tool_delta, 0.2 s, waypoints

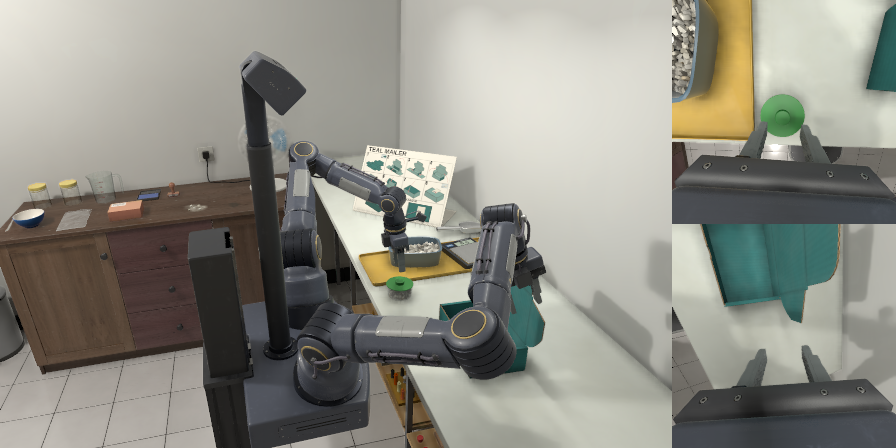R 394 665 962, 33 94 5, 93 -34 12, 50. L 167 816 1419, 11 99 2, 16 0 -99, 46. Base. Camera 935, -2 43 90, 100 4 0

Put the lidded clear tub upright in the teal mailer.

R499502497499500497500 L500500500 B500500500
